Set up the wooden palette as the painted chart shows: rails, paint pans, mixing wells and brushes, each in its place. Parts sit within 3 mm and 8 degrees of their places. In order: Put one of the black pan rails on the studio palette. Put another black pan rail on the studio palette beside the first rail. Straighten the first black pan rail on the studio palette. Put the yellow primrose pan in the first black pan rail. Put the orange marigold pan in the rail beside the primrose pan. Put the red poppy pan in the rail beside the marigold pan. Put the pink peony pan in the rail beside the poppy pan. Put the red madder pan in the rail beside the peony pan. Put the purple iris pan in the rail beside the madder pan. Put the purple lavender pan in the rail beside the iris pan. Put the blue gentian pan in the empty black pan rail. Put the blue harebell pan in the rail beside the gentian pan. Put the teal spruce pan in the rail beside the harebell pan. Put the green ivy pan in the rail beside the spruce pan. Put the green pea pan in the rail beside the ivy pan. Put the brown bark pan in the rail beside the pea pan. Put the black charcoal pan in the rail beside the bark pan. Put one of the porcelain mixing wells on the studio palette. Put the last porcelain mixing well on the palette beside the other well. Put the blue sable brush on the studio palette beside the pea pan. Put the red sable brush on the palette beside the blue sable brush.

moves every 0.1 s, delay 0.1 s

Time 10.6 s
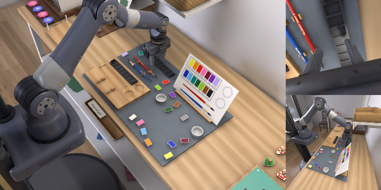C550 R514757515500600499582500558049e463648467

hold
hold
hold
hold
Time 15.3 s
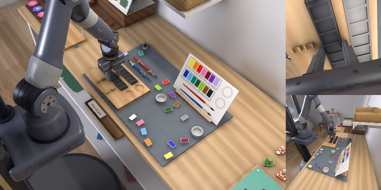C550 R463760493500600500579500561038e440626461

R500499499
R500496499
hold
hold
R500502500
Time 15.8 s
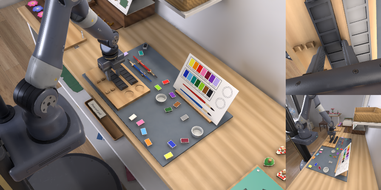C550 R463759493500600500579500561038e439626460

R500505500
hold
hold
R500499499
R500496499
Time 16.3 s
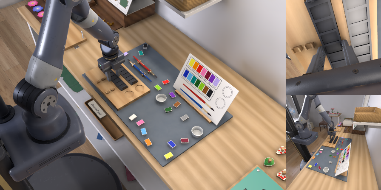C550 R463760493500600500579500561038e440626461

hold
R499499500
R499502500
R500504500
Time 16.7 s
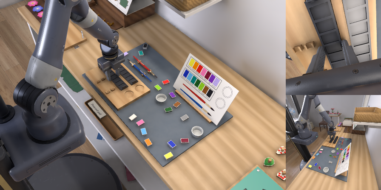C550 R462759493500600500579500561038e439626460

R500503499
hold
hold
R500499499
R500496499
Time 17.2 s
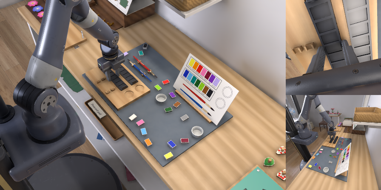C550 R462760493500600500579500561038e440626461

R501496498
R501499498
R501503499
R500505499
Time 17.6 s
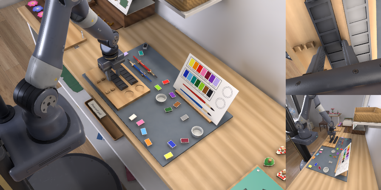C550 R463759493500600500579500561038e440626460

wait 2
R500501499
R500499500
R497499502
R495499504
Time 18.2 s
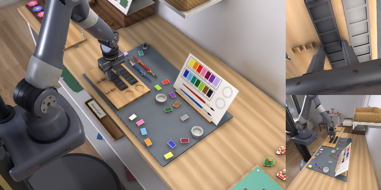C550 R462760494500600500579500561038e440626461

R496501503
R499502501
R500503500
hold
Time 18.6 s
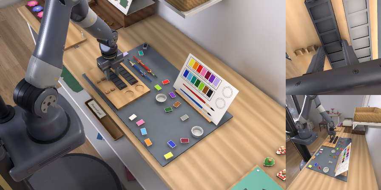C550 R461760494500600499579500561038e439626462

hold
R500501500
R499499500
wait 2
R500501499
R500502499
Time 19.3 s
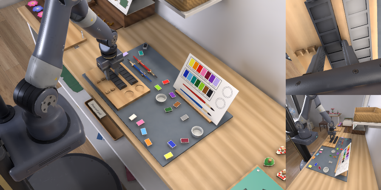C550 R461760495500600500579500561038e439626462

hold
hold
R500501499501500500510
R501497500
R507480503
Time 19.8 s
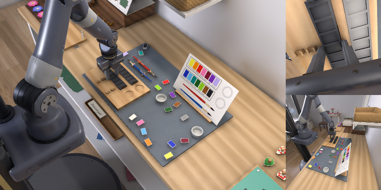C550 R461760495500600500579500561038e439626462

R515464507
R526474513
R533494516
R524502512
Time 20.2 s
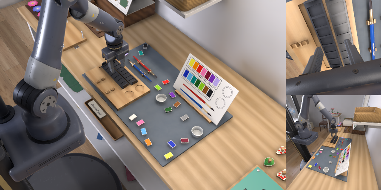C550 R470750499500600500579500561048e438623457

hold
hold
hold
R490502493500500500494
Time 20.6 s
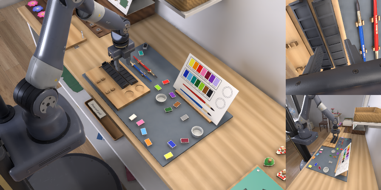C550 R474751501500600500579500561048e441626459

R481505488
R479507487
R482510489
R488513493
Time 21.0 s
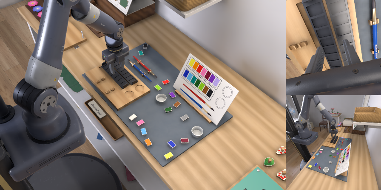C550 R466753497500600500579500561042e439624458

R495513497
R499509499
R500505499
R500503499
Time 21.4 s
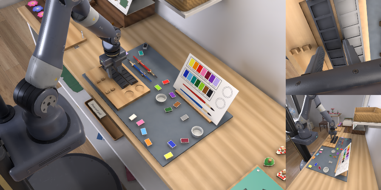C550 R464758496500600500579500561042e440626461

R500501499
R498499498
R496499496
R495500496
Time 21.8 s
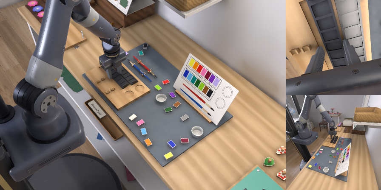C550 R464759496500600500579500561042e440626461

R496500496
R497501497
R498503497
R497502497
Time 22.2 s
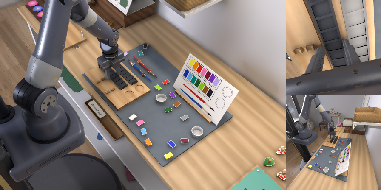C550 R462759495500600500579500561042e439626461

R497501497
R498500498
hold
hold
R500495499
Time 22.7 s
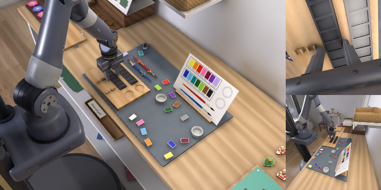C550 R461760494500600500579500561042e439626461

R502491500500500500504
R508490503
R515492508
R523495513
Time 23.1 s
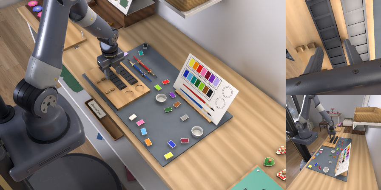C550 R463757495500600500579500561046e439625459

R527499516
R521502513
R510505506
R503507501
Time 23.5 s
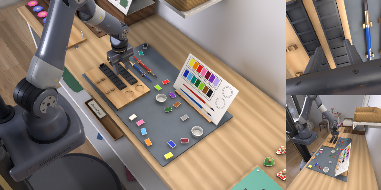C550 R473757501500600500579500561046e444629462

R501508500
R500505500
R500502499
hold
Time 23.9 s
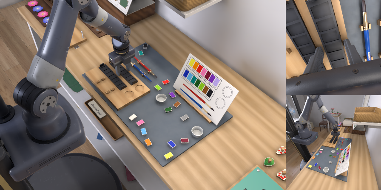C550 R474759501500600500579500561046e445630463

R500500499500500500487
hold
hold
hold
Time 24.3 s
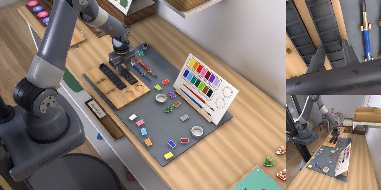C550 R474760501500600500579500561038e445631464

R499499499
R498499500500500500494
R498499502
R497499502
R497499502
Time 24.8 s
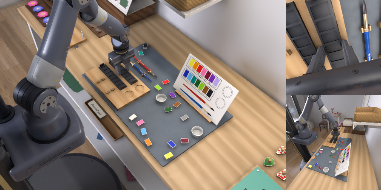C550 R473760502500600500579500561038e445631464

R498499502
hold
hold
R500499499500500500510
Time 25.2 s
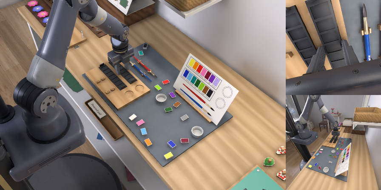C550 R472760503500600500579500561038e444631464

R500499499500500500508
hold
hold
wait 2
R502484494
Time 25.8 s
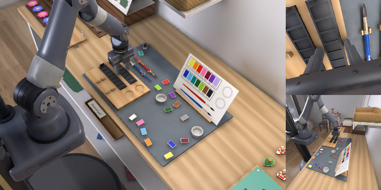C550 R472760503500600500579500561046e444631464

R505470485501501500500
R513473467
R522483451500502500492
R526491443
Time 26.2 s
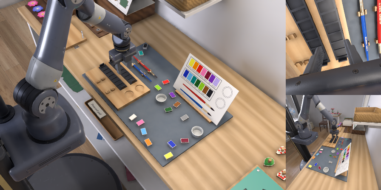C550 R476750493500600501580500560044e442624456

R525496441499502499500
R526499440499502499500
R526500442500502500500
R526500442500502500500
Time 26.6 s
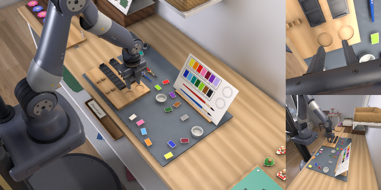C550 R488748468500600501582500557038e446620442

R525500441499502500500
R525500441499502499500
R526500441499503499500
R526500441
